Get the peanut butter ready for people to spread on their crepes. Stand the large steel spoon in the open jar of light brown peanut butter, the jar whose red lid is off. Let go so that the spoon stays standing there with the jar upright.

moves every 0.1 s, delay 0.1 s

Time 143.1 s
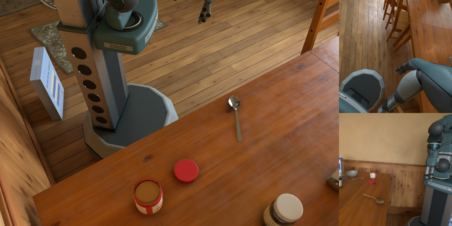C553 R516644475444582512580558483096t515488623i521606624m504606625e440553488

hold
Rm500498500
Ri498500500m500481499
Ri496500500m500456485
Ri495500500m501445462
Rm502459456
Ri498500500
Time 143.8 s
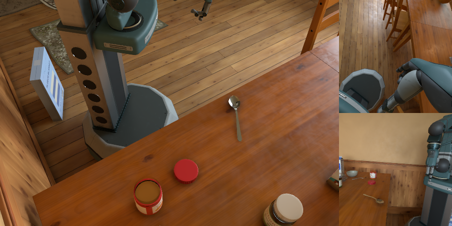C553 R516644475444582512580557483077t515488623i517605624m505553600e440553488

hold
Rm501498493
Rt500501500i499499500m500500495
R502501494500502498500t500511501i499489501
R506502485499506495500t500514501
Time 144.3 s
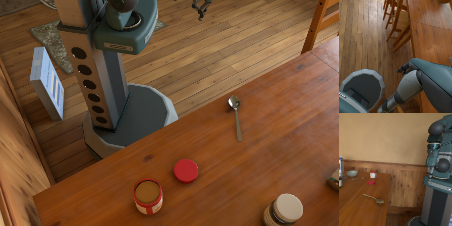C553 R516644475444582512580557483070t515489623i515604624m506543575e440553488

R510503476498509492500t500514499i500486496
R512504469497511489500t500509496i500494499
R513506464495512487500t500506495i500494495
R512506460494512486500t500505501i500495501m500500499
R513507458493512486500t500513503i501486500m500500497
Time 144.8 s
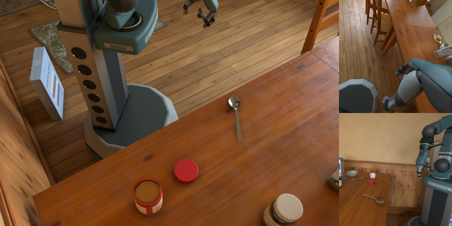C553 R522646463459590516584544468045t515506621i515588623m506544575e441553490

R514508456493511486500t499500499i500500498m501500500
R515510455492510486500m500500501
R516512453491510486500t498494496
R516514451490509486500t500497498
R517516450490509486500i500501500
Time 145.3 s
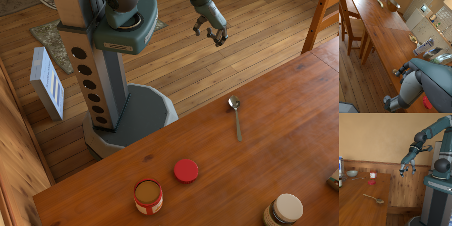C553 R532651440487599509582516446042t514508620i515586620m506544574e447552490

R517518451489508486500
R517519452489507487500
R517521453489506488500
R517523453490506489500
R517526455491505490500
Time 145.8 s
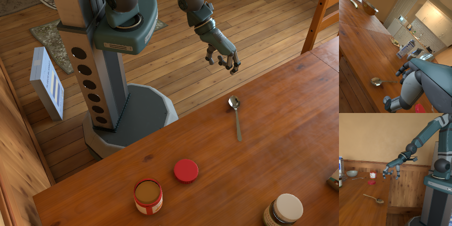C553 R542661415509599492575488435043t515507619i515586620m506544574e462552479

R517529456491505491500
R515531459492504492500
R514532462493504493500
R512530468494503495500
R510527475496502496500
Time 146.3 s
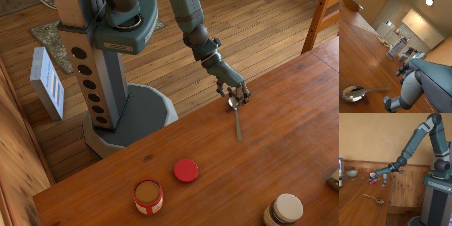C553 R551676394521595479567470432043t515507619i515586620m506544574e482560459

R506518484497501498500
R502509493
hold
hold
R510501496500499500500
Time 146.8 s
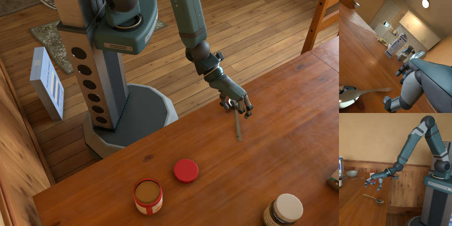C553 R554682388523594475565466432043t515507619i515586620m506544574e489566450

R522503492501498500500
R532508488501497501500
R535514487501497501500
R528521490
R516524494500499500500
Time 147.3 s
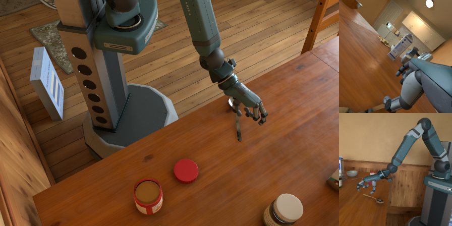C553 R566686384523595478568468434043t515507619i515586620m506544574e495571447

R498519497500501500500
R483510499500502500500
R474503502499503499500
R472500504499503499500
R473500506500503500500t500499500
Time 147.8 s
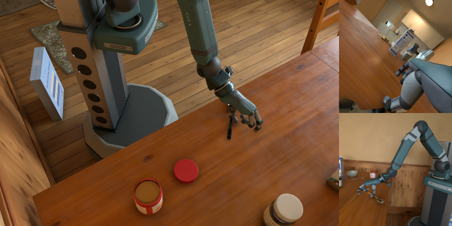C553 R563693383523595477567467433043t515508619i515586620m506544574e498575442

R475499508
R483492507500502500500
R492486503500501500500
R497488500
R499495500
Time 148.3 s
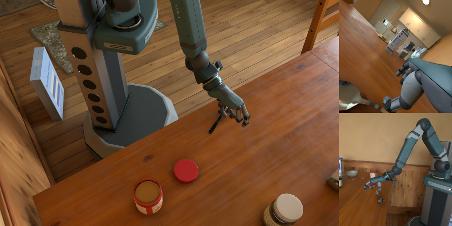C553 R553689386522594476564467431043t515507619i515586620m506544574e493571445

hold
hold
R496499500500500502500t500507493i501488488
R492498500500499504500t501512488
R490498500500499505500t501511488i501491490
R489499499500498506500t501509493i501493497
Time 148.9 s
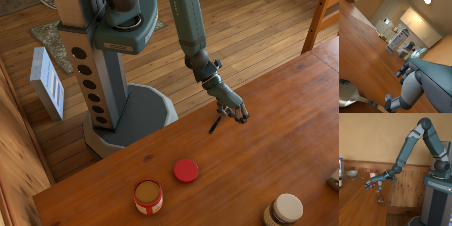C553 R551688386520595476565469431031t515514613i516576611m506544574e491569446

R489501499500498506500t501507498
R489504499500498506500t501503500i501495500
R489506500500498506500
R488508499501498506500
R488510499501499506500t500503500i500499500
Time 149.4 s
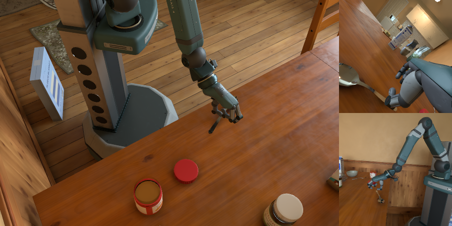C553 R545689385511597476571476433018t517523607i517568608m506544574e489568447

R489511499500499505500
R493508500500499503500t500500499
Rt500501499i500496499m500500499
Rt500501500i499500500m501500500
Rt500503499i500497499m500500499
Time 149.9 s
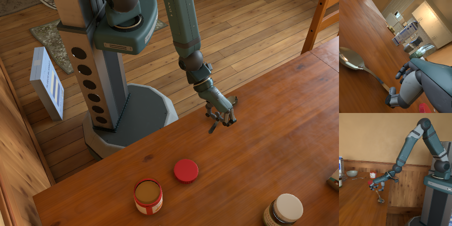C553 R541693385505597477573481434016t517525606i517568608m506544574e489569445

Rt500501500i500501500m500500501
R499500500502500502500i500501500
R498502501504500503500t500499501
R497504502506501504500
R496506502506501504500
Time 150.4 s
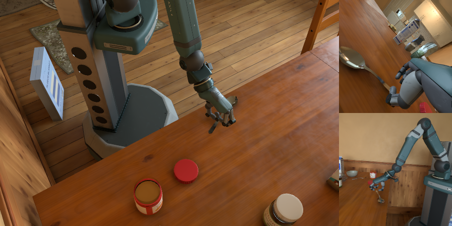C553 R540694386502598480573485434014t517527606i517567607m506544575e489568445

R497509502506501504500
R497512501505501503500
R499512500503501502500
R499511500
hold
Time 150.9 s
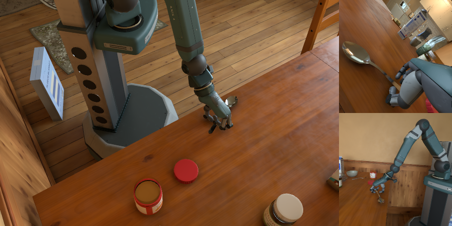C553 R539698387496599489573495432014t517526607i517567607m506544575e490570443

R500503501
R500503500
Rt501499501
Rt501504501i500495500
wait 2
Ri501495500
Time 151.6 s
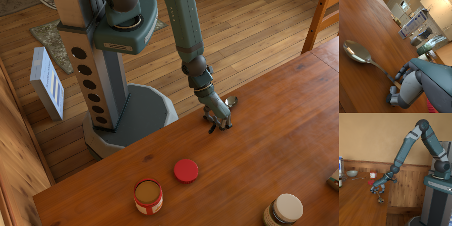C553 R538699387496599489573495432011t517529606i518564607m506544575e490571442

Rt501502500
Rt501502500i501495500
Rt501503501i500496501
Rt500504501i500496501
Ri500496501
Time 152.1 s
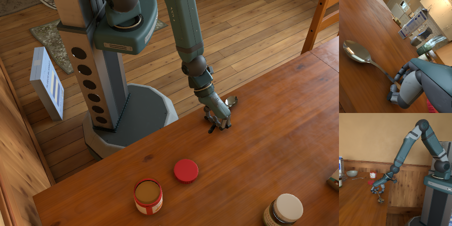C553 R539699387496599489573495432004t517532606i519558607m506544575e490571442

Rt500504500i500495500
Rt501501499i501498499m500500499
Rt501504497i501496497m500500497
Rt501507496i501493496
Rm500500497
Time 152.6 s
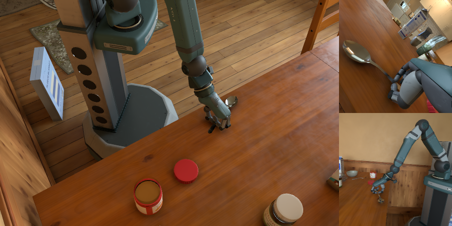C553 R539700387496599489573495432000t517535605i519555607m506544573e490571442

Rt501507497i501493497m500500497
Rm500500497
Rm500500497
hold
Rm500500497
hold
Rm500500497
R499499500
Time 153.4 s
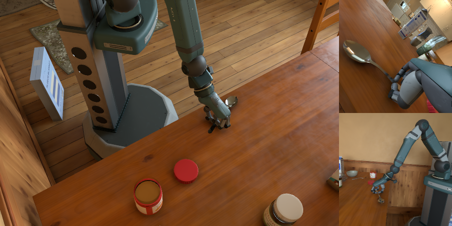C553 R539700387496599489573495432000t517536605i519555607m506544566e490571442

R499495500m500501498
R499491500
R500487500499500499500t501503499i501496498
R500483501498500498500t501501500i500498499m500500501
R499479501497500497500m500499503
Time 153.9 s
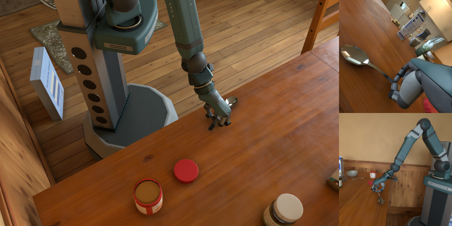C553 R539696387496599488573495432000t517536605i519555607m506545564e489569444

R499476500495500496500
R499475501494500495500t501503499i501497499m500500503
R499476501493500495500
R499480501493500495500
R500488501496500496500i500497499
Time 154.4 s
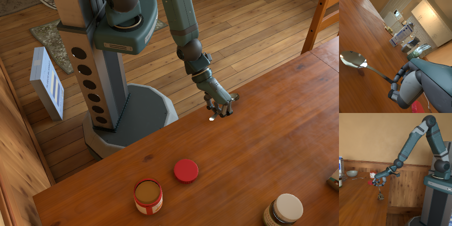C553 R538683387504598478572482433000t518535606i519554607m506544567e483563451

hold
hold
R500500500500500500500
R499498499m500500501
R497486496497499501500
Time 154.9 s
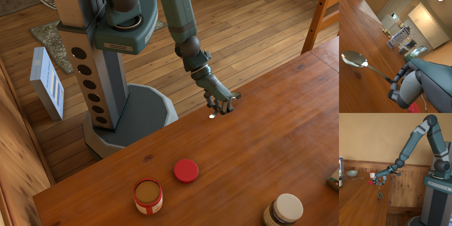C553 R538681387507597476571478433000t518535606i519554608m506544568e482562453

R494472493494497502500
R490459488491496504500
R487454484489496505500
R484454479488497505500
R481456475487498506500
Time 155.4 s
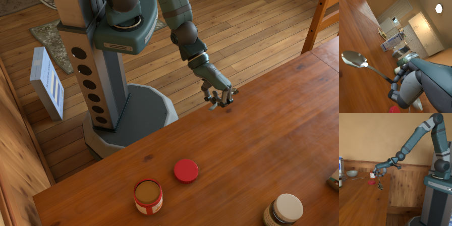C553 R534664381503593463576473441000t518535606i519554608m506544568e474557461

R478459472487498507500
R476463468486499508500
R473467465486499509500
R472471463486500509500
R470475462486501509500
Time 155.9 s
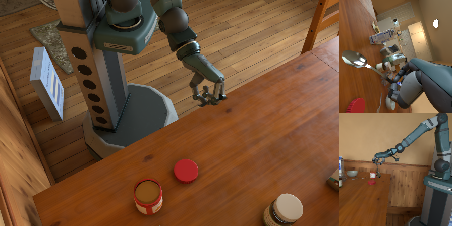C553 R522644364493581442581471450000t518535606i519554608m506544568e466554468

R470479460486501510500
R469482458486502511500
R468485457486502511500
R467489457487503512500
R466491457488503512500
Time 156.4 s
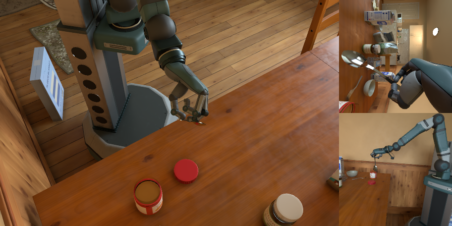C553 R507633342478562424585474454000t518535606i519554608m506544568e465555462

R466493456488503512500
R466495456488503512500
R467497457489503512500
R469499458490503512500
R473500463491503511500
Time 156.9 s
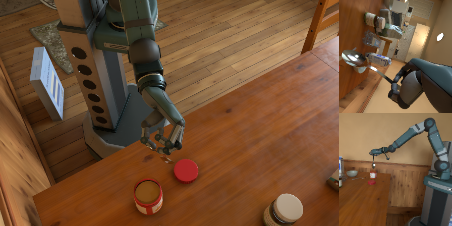C553 R490630320463539416587484454000t518535606i519554608m506544568e465560449

R478501471493503508500
R487500484496502505500
hold
R500500500m500500499
Rm500500498
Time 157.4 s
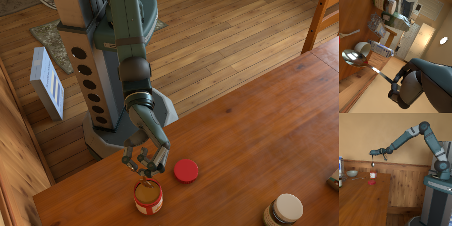C553 R482629309457528414587489453000t518535606i519554608m506544568e465565440

hold
Rm500500498
R500504501500500500500
R499511503499500501500
R499518504
R499523503499500501500
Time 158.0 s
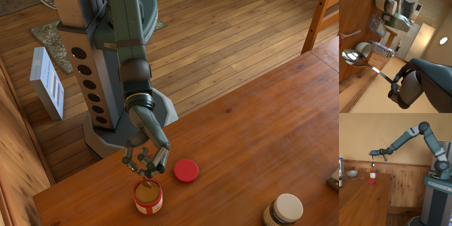C553 R482631310457528414587489453000t518535606i519554608m507544566e465565439

R499526502
R500531501500500501500
R500532500
R499533499
R498531498501500499500
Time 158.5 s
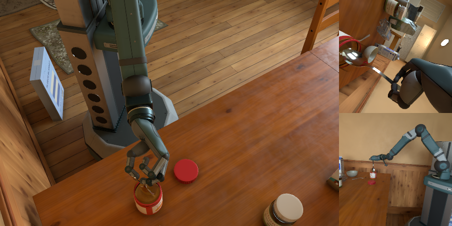C553 R482645311457526414588490453000t518535606i519554608m507544566e466570432

R498527497
R499523497502501499500
R499520497
R498516497
R499513498501500500500
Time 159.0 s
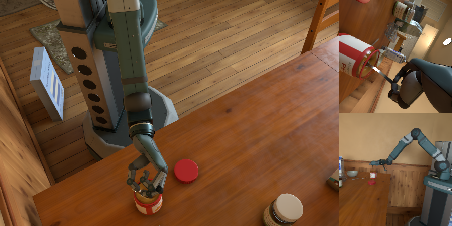C553 R481659310456529415587490452000t518535606i519554608m507544566e467577425

R499508499
hold
hold
hold
Rt500502500i501497498
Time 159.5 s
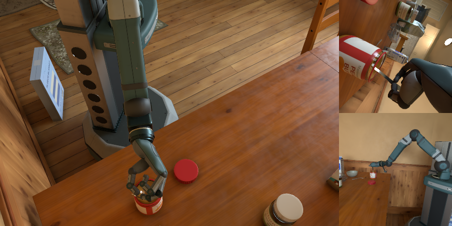C553 R480663309456529415587490452000t518535606i519554608m507544566e467579423

hold
R500501500
Rt500501500i500498499
Rt500500499i499500500
Rt500497500i499503500
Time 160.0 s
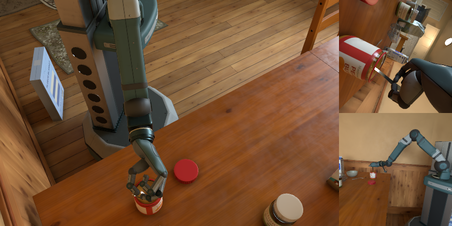C553 R480663309456529415587490452000t517535606i519554608m506544566e467579423

Rt501495501i500505500
Rt499488500i498515500m500500502
Rt498479505i497521502
Rt497482511i497525510m500500506
Rt498488509m500500506
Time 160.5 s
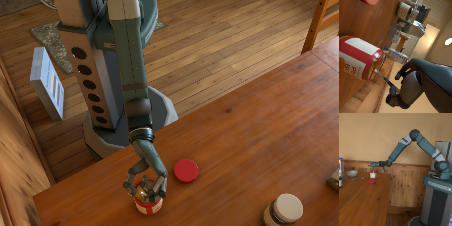C553 R480663309456529415587490452019t516523608i517568609m506544567e467579423

Rt498493505m500500505
Rt500496502m500500503
hold
Rt501499500
hold
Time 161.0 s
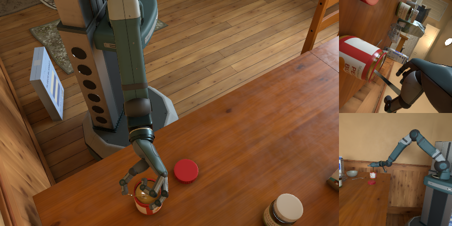C553 R480663309456529415587490452041t515508618i515585618m506544574e467579423

hold
R502498504
R505494510500499500500
R508486516501498500500
R510479519503498500500
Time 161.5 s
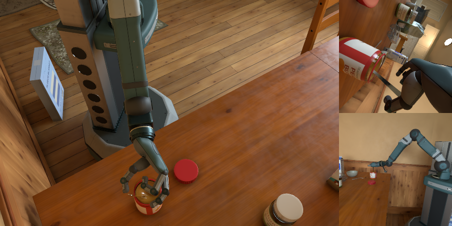C553 R481662310456530415587490452042t515508617i515585618m506544574e468578424

R510473519506498501500
R510468518508498501500
R508469516508498502500
R506474513507498502500
R504484508505499501500
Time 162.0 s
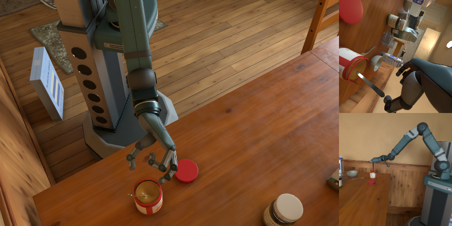C553 R486649320459537416589496455042t515508617i515585618m506544574e467566438

R502492503
R501498500501500500500
hold
hold
hold
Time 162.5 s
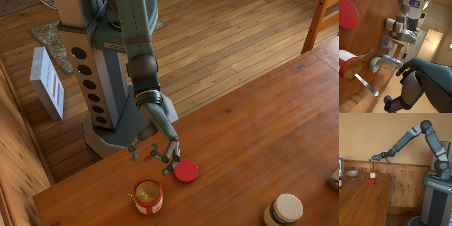C553 R487644322460540418590499456042t515508617i515585618m506544574e466563443

hold
hold
hold
hold
hold
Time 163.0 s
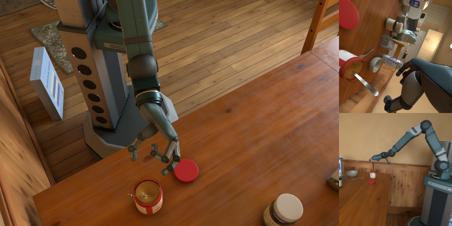C553 R487644322460540418590499456042t515508617i515585618m506544574e466563443

hold
hold
hold
hold
hold
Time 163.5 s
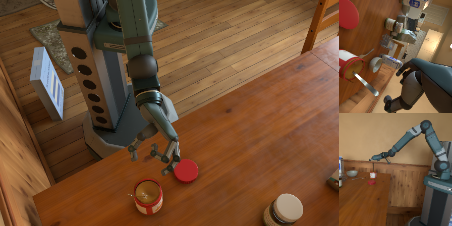C553 R487644322460540418590499456042t515508617i515585618m506544574e466563443

hold
hold
hold
hold
hold
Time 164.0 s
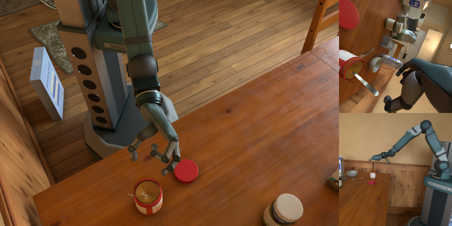C553 R487644322460540418590499456042t515508617i515585618m506544574e466563443

done
